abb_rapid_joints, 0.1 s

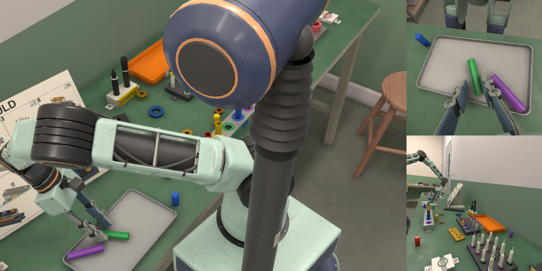R joints -60 59 -41 99 31 69 148, 349 170 34, -42 -31 -85, -59 80 0, 31. Torso joints 372. Base. Camera -313 525 1051, 48 -52 -70, -73 -68 1
MoveAbsJ [-60.4,59.2,-41.1,99.0,30.8,69.4,148.2], vmax, fine, tool0;
g_MoveTo 30.5;
Set_torso [372.5];
Set_base [0.0,0.0,0.0];

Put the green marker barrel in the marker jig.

MoveAbsJ [-60.4,59.5,-40.9,99.1,31.0,68.8,148.2], vmax, fine, tool0;
Set_base [0.0,-0.1,0.0];
